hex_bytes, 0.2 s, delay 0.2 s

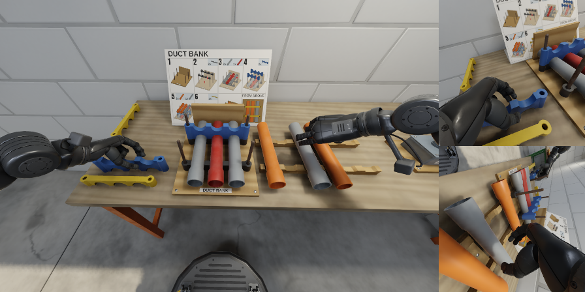R 306 353 332, 11 81 57, -99 12 2, 49, tips 15 15 125, 24 79 126, 6 79 125, -10 40 66, -21 39 60. L -271 393 280, 44 90 0, 1 0 -100, 30, tips 15 -24 124, 24 -69 125, 6 -69 125, -10 -40 66, -21 -39 60. Base. Head 1 39. Camera 448, 0 76 66, 100 0 0

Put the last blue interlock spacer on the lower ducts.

8008008008008008007D4800800800800800800800800800800800800800800800800800800800800800E4580C7588007D984E8007E3870804800800800800800800800800800800800
